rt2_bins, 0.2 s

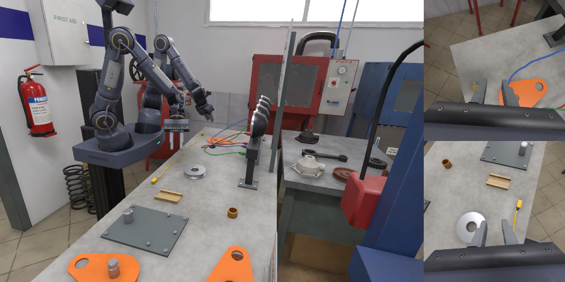R 407 -182 127, 22 -52 -82, -92 -39 0, 29. L 403 331 125, 24 52 -82, 90 -43 0, 29. Base. Camera 781 -969 490, -25 90 -36, 96 28 4

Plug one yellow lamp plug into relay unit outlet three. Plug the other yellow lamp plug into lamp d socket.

0 111 99 122 128 128 105 188 112 126 118 128 128 152 189 128 128 128
